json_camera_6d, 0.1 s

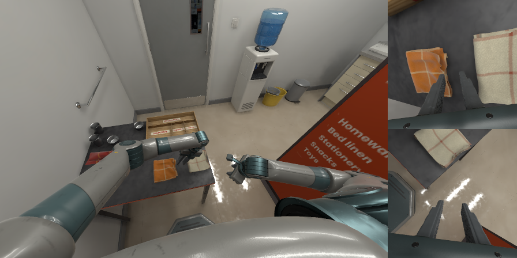R 208 228 712, -7 34 94, 63 -71 31, 40. L -83 216 837, -46 63 62, 87 16 47, 31. Base. Head -12 50. Camera 1634, 0 -64 -77
{"right": {"position": [0.208, 0.228, 0.712], "rotation": [-0.774, -0.611, 0.163, 0.629, -0.714, 0.308], "gripper": 0.040}, "left": {"position": [-0.083, 0.216, 0.837], "rotation": [-0.198, -0.759, 0.620, 0.865, 0.161, 0.474], "gripper": 0.031}, "base": [0.000, 0.000, 0.000], "head": [-0.209, 0.877]}

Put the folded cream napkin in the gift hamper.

{"right": {"position": [0.208, 0.228, 0.712], "rotation": [-0.775, -0.611, 0.164, 0.629, -0.714, 0.307], "gripper": 0.040}, "left": {"position": [-0.073, 0.210, 0.837], "rotation": [-0.204, -0.754, 0.625, 0.911, 0.087, 0.402], "gripper": 0.031}, "base": [0.000, 0.000, 0.000], "head": [-0.209, 0.877]}
